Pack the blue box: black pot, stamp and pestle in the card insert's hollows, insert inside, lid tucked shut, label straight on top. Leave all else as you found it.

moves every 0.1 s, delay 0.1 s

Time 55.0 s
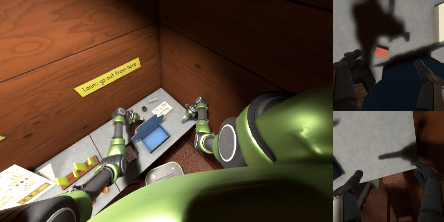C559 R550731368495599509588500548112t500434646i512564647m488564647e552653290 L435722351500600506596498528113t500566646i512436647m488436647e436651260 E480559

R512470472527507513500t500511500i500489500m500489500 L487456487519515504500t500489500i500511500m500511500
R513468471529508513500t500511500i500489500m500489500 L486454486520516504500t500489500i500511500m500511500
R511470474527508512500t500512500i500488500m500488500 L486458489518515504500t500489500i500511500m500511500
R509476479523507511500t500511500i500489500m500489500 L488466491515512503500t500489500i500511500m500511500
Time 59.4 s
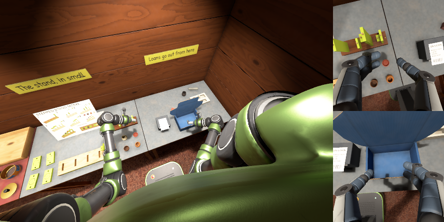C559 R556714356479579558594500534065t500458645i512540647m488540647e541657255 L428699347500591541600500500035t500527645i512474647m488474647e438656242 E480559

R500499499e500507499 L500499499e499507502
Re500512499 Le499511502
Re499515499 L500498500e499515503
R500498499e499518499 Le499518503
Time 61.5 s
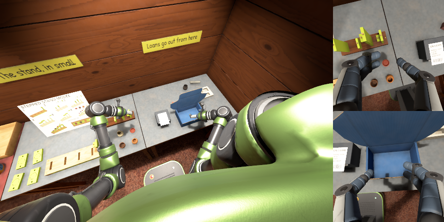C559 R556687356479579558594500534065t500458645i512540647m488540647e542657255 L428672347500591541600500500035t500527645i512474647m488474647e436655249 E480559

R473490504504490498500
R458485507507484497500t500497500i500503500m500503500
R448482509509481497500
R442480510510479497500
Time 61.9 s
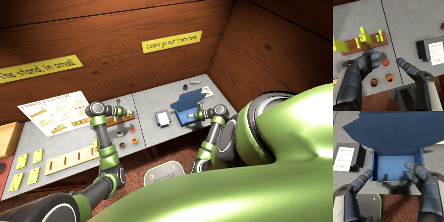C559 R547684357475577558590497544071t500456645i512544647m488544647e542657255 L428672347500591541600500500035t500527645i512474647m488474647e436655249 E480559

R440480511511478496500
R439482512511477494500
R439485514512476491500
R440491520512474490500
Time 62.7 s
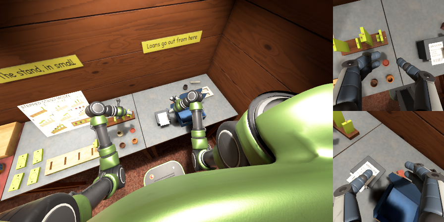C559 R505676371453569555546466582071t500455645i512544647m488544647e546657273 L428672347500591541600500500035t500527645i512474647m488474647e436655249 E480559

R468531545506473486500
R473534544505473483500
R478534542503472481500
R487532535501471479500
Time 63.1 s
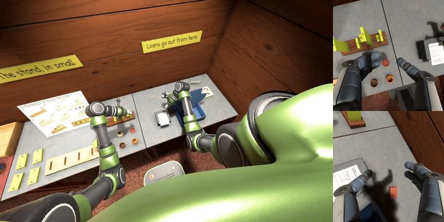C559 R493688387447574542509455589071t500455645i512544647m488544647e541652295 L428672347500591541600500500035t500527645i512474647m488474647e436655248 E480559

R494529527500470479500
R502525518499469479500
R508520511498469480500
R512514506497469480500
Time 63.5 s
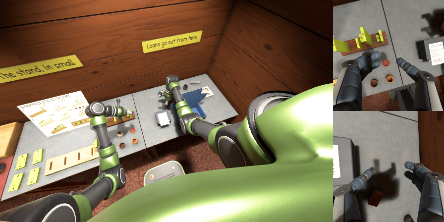C559 R490699398455586524464458583071t500455645i512544647m488544647e532640316 L428672346500591541600500500035t500527645i512474647m488474647e436655248 E480559

R513510503498469481500
R514508501498468482500
R515507500499467482500
R516506501500467483500
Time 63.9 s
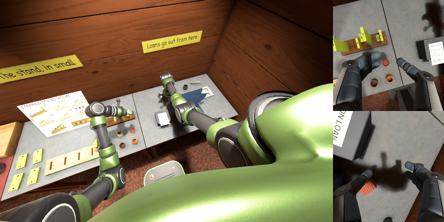C559 R494705400471595506427473562072t500455645i512544647m488544647e526630326 L428672346500591541600500500035t500527645i512474647m488474647e436655248 E480559

R516506500500466485500
R516506501500466487500
R516506501499465488500
R516506502499464490500
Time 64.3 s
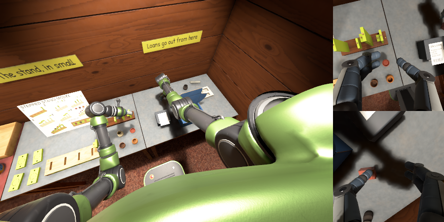C559 R501707400489599497404490526072t500455645i512544647m488544647e521626329 L428672346500591541600500500035t500527645i512474647m488474647e436655248 E480559

R516507503498464491500
R517508504497464493500
R517508504496464495500
R517508503495464497500
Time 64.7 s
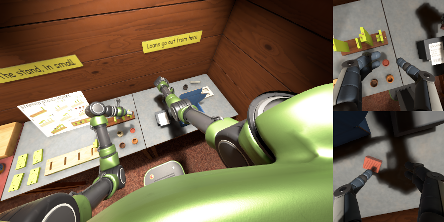C559 R507710402503600492402501481072t500455645i512544647m488544647e520628327 L428672346500591541600500500035t500527645i512474647m488474647e436655248 E480559

R518508502495464499500
R518508501495464498500
R519508501495464497500
R517508500494466495500
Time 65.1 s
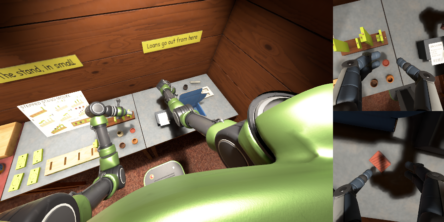C559 R513713403510599488420501439072t500455645i512544647m488544647e524634321 L428672346500591541600500500035t500527645i512474647m488474647e436655248 E480559

R515507500495471494500
R510504500497481496500
R505502499499491498500
hold
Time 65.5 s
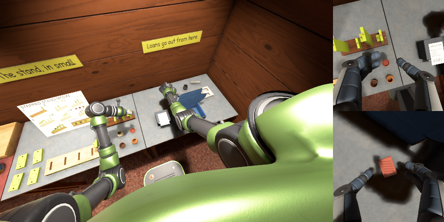C559 R518716404521597487448500415072t500455645i512544647m488544647e527638317 L428672346500591541600500500035t500527645i512474647m488474647e436655248 E480559

hold
hold
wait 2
R501504499t500505500i500495500m500495500
R501509499
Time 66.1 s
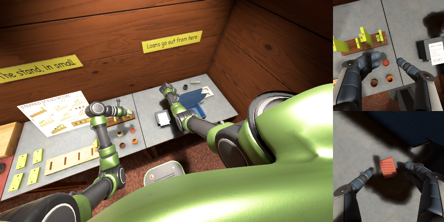C559 R519716404521597488449500414071t500455645i512544647m488544647e527639317 L428672346500591541600500500035t500527645i512474647m488474647e436655248 E480559

R501514500500499500500t500505500i500495500m500495500
R501517500t500505500i500495500m500495500
R501516499t500505500i500495500m500495500
R501513498t500505500i500495500m500495500
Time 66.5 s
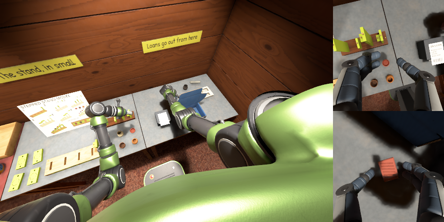C559 R519722404521597488450500413060t500461645i512538647m488538647e527637319 L428672346500591541600500500035t500527645i512474647m488474647e436655248 E480559

R500507499t500505500i500495500m500495500
Rt500505500i500495500m500495500
Rt500505500i500495500m500495500
Rt500505500i500495500m500495500
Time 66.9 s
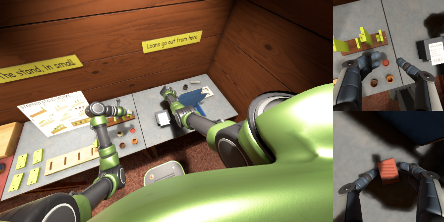C559 R519725404521597488450500413048t500467645i512532647m488532647e526635321 L428672346500591541600500500035t500527645i512474647m488474647e436655248 E480559

Rt500505500i500495500m500495500
Rt500505500i500495500m500495500
Rt500502500i500495500m500500499
Rt500499500i500495500
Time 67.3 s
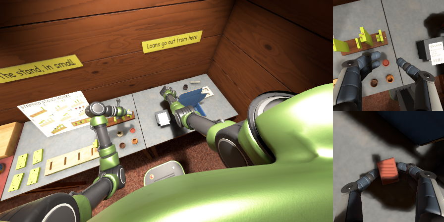C559 R519725404521597488450500413040t500471646i512527647m488529647e526635321 L428672346500591541600500500035t500527645i512474647m488474647e436655248 E480559

Ri500495500
R501498498t500503499i500498499m500498500 L499500502
R501495499t500511497i500494498m500493499 L493500518
R501491499t500517495i500491497m500488498 L487500535
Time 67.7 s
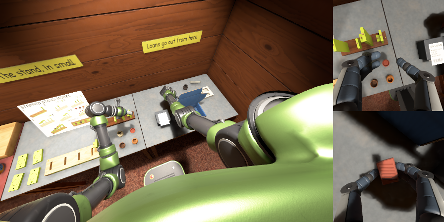C559 R519725404521597488450500413039t500471645i512524647m488529646e526635321 L428672347500591541600500500035t500527645i512474647m488474647e436655248 E480559

R500486500t500517495i500488496m500487497 L484500543
R500482500i500487496 L485500539
R499478501 L491500524
R499476502 L496499509
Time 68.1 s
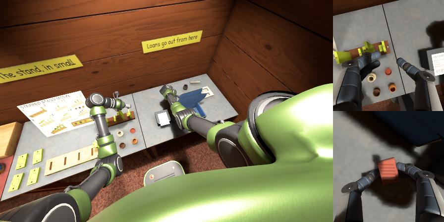C559 R519720404521597488450500413036t500474645i512524646m488528646e527637318 L423672361500592540600500500035t500527645i512474647m488474647e432650260 E480559

R499472504
R499467508
R497459513
R496453517
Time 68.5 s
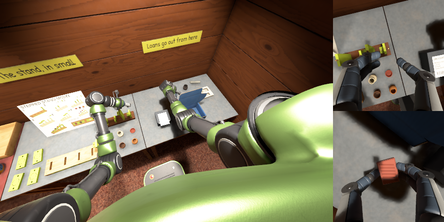C559 R519710407521597488450500413036t500474645i512524646m488528646e527638318 L422672363500591541600500500035t500527645i512474647m488474647e431649262 E480559

R495451520
R496453520
R496460516
R497469512
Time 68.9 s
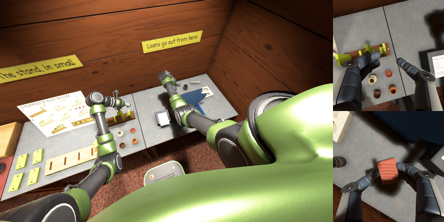C559 R517693414521597488450500413036t500474645i512524646m488528646e526634322 L422672363500591541600500500035t500527645i512474647m488474647e431649262 E480559

R499481506
R500491502
hold
hold
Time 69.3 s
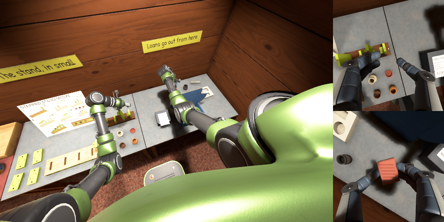C559 R516687416521597488450500413036t500474645i512524646m488528646e525631326 L422672363500591541600500500035t500527645i512474647m488474647e431649262 E480559

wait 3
B500498500
B500492500
B501484500
R503499500500500501500 B502475500
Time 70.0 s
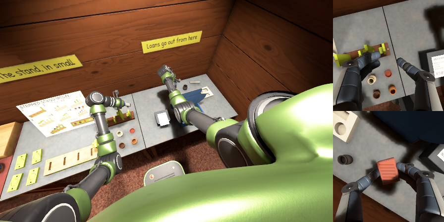C559 R517687416522597488450500413036t500474645i512524646m488528646e526631326 L423673363500591541600499500035t500527645i512474647m488474647e432649262 E480559

B502467500
B503459499
B503452499
B503447500
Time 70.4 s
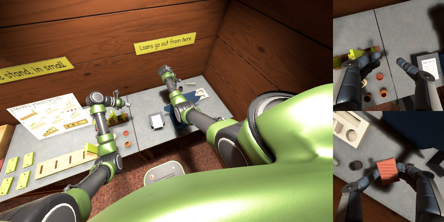C559 R517687417521597488450500413036t500474645i512524646m488528646e523631325 L423672363500591541600500500035t500527645i512474647m488474647e429649261 E480559

B503443500
B504439499
B504437499
B505436500
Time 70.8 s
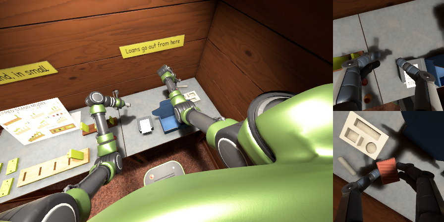C559 R517687416521597488450500413036t500474645i512524646m488528646e522631325 L422672363500591541600500500035t500527645i512474647m488474647e428649261 E480559

B505435500
R500499499 B504435499
B503438499
B504442500
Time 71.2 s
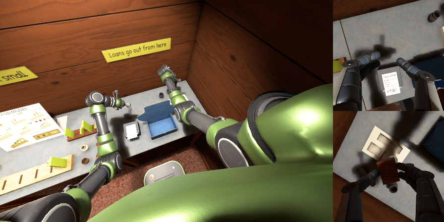C560 R516687416521597488450500413036t500474645i512524646m488528646e522631324 L422673362500591541600500500035t500527645i512474647m488474647e428649260 E480559

Rt500514496m500487496 B504446500
B503451500
B502457499
B502465499
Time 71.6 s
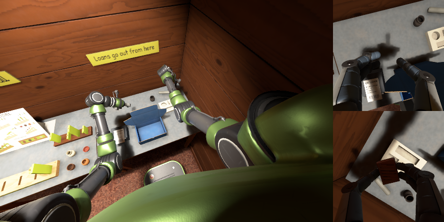C560 R516687416521597488450500413036t500473645i512524646m488528646e522631324 L422672362500591541600500500035t500527645i512474647m488474647e428649261 E480559

B502472500
B502480500
B501489500
hold
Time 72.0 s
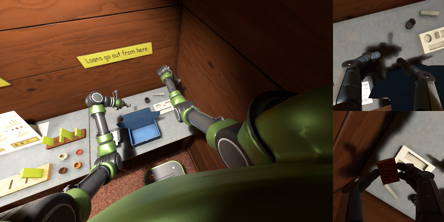C560 R515687416520597488450500413036t500473645i512524646m488528646e523631325 L421672362500591541600500500035t500527645i512474647m488474647e429649261 E480559

hold
hold
hold
hold
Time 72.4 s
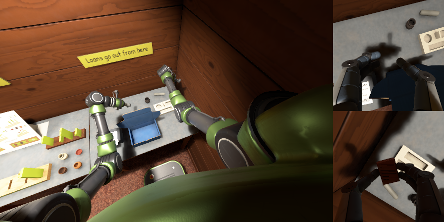C559 R517687416521597488450500413036t500473645i512524646m488528646e526631326 L422672363500591541600500500035t500527645i512474647m488474647e432649262 E480559

hold
hold
hold
hold
